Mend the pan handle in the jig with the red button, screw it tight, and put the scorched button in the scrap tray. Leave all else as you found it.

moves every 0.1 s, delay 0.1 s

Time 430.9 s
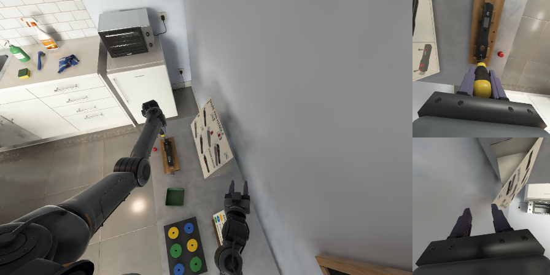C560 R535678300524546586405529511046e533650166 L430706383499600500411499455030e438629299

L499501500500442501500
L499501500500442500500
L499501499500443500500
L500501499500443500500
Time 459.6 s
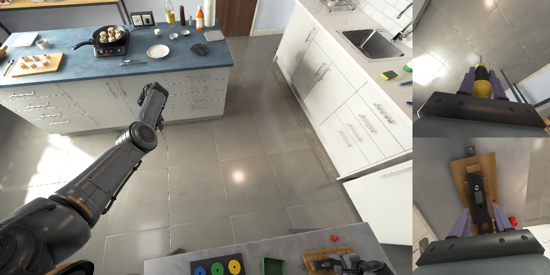C561 R645731215500600500486500599050e564650184 L433696377501600498570498429030e448610308

R500513501
R500507501
hold
hold
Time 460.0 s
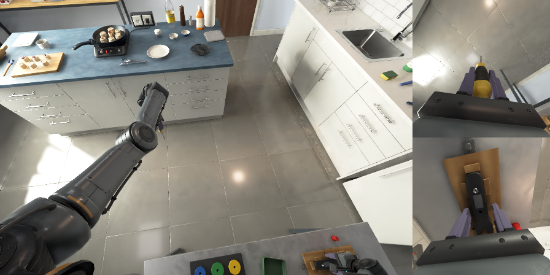C561 R645735215499600499485501599050e566650184 L433696377501600498570498429030e448610308

R500500500500500500460
R500500500500500500460
R500500500500500500460
hold
R500500500500500500460
R500500500500500500469
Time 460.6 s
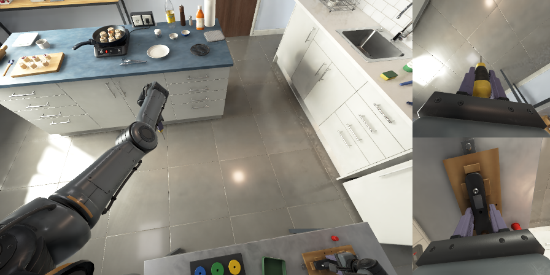C561 R645735215500600499485501599031e566650184 L433696377501600498570498429030e448610308

hold
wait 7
R500496500
R500493500
R500489500
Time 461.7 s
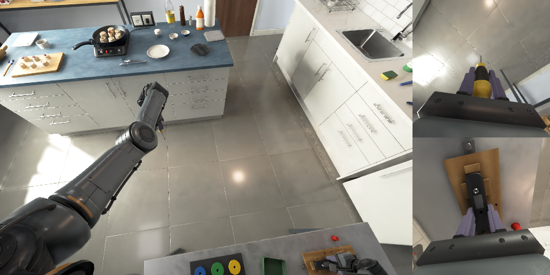C561 R645733215500600499485501599031e565650184 L433696377501600498570498429030e448610308

R500486500
R501479497
R502474490
R504482474
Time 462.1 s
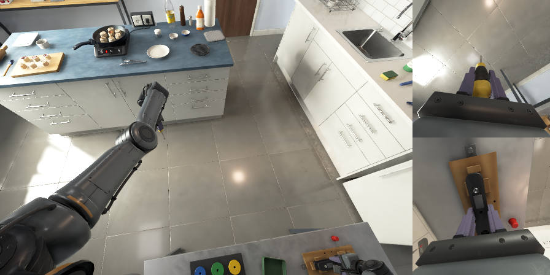C561 R646724213500600499485500599031e563651182 L433696377501600498570498429030e448610308

R506494461
R507503456
R507509459
R504519473
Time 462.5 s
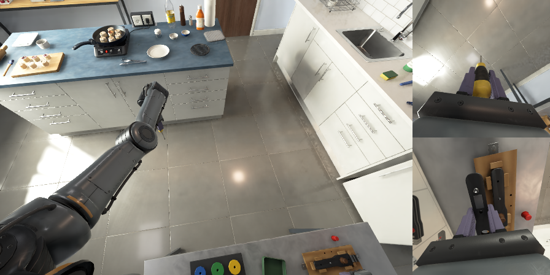C561 R648724198499600500485500599031e562651178 L433696377501600498570498429030e448610308

R502528487
R501529496
R500522500
R500511500
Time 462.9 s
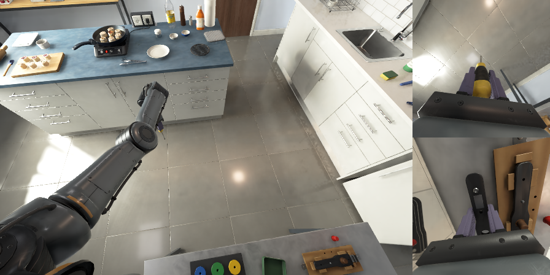C561 R649736192499600499485501599031e566650177 L433696377501600498570498429030e448610308

R500504500
hold
hold
hold
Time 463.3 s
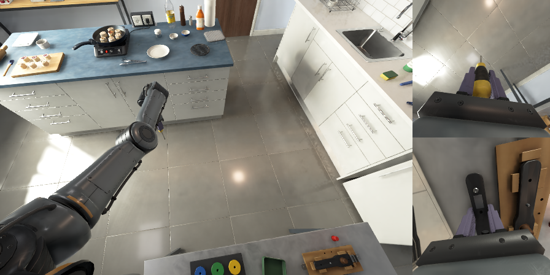C561 R649737192500600499485501599031e566650177 L433696377501600498570498429030e448610308

R500503500
R500507500
R500508500
R500507500500500500515
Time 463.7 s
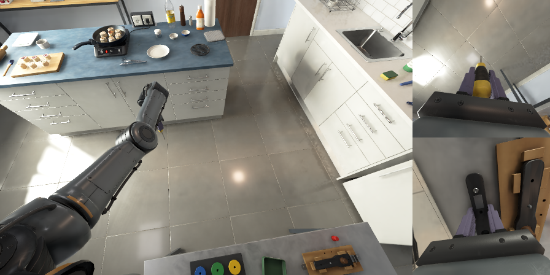C561 R649739192499600499485501599031e567650177 L433696377501600498570498429030e448610308

R500504500
hold
hold
hold
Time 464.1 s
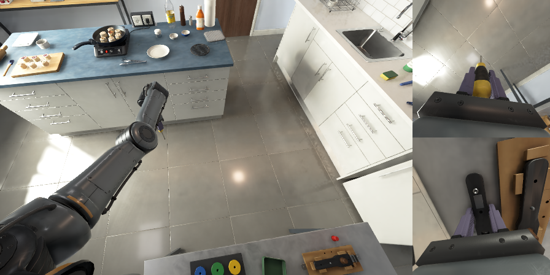C561 R649740192499600499485501599046e567650177 L433696377501600498570498429030e448610308

hold
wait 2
R500490500
R500477500
R500466501
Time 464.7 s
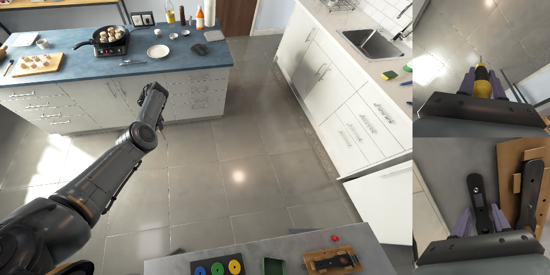C561 R649734192500600499485501599046e565650177 L433696377501600498570498429030e448610308

R501462505500500499496
R509469519501500496500
R515481535501499494500
R520492545501499493500
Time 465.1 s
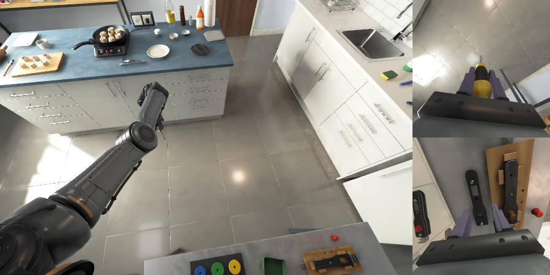C561 R652723200505600500485501599046e563651179 L433696377501600498570498429030e448610308

R521500546502499492500
R517503537502499493500
R511502525501500495500
R506500513
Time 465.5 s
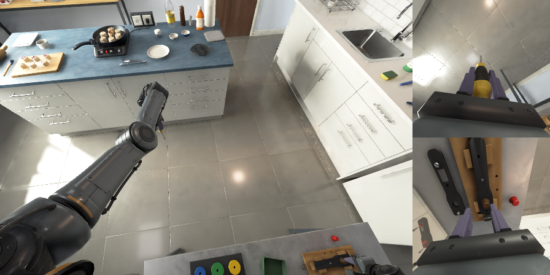C561 R659723216514599502484500599042e569649183 L433696377501600498570498429030e448610308

R502500504
hold
hold
hold
R500508500501499500500
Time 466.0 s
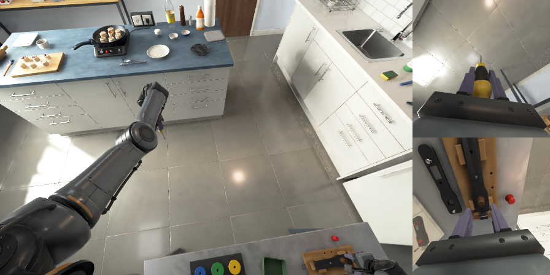C561 R660723217515599502484500599042e570649183 L433696377501600498570498429030e448610308

R499515500
R499517500
R500515501
R500514500
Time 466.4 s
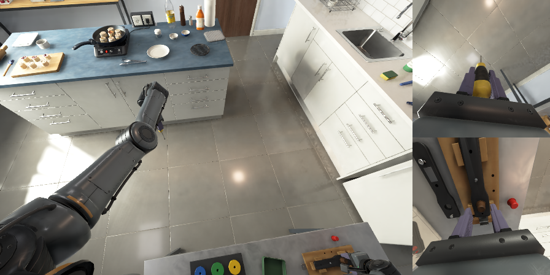C561 R660730217515599503483499599042e571648184 L433696377501600498570498429030e448610308

R499511500
R499507500
hold
hold
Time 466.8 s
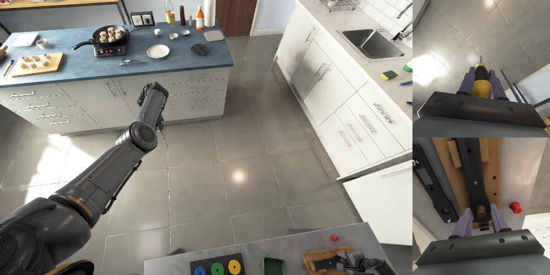C561 R660733217515599503483499599042e572647185 L433696377501600498570498429030e448610308

R500499500500500500460
R500500500500500500460
R500500500500500500460
hold
hold
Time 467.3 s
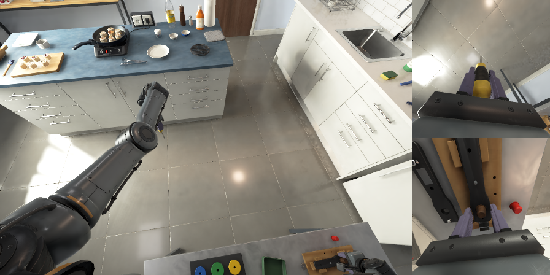C561 R660733217515599503483499599031e572647185 L433696377501600498570498429030e448610308

R500500500500500500469
hold
hold
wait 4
R500495500
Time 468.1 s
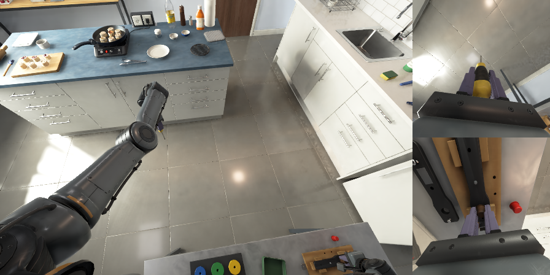C561 R660733217515599503483499599019e572647185 L433696377501600498570498429030e448610308

R500489500
R499482501
R497478504
R489482517
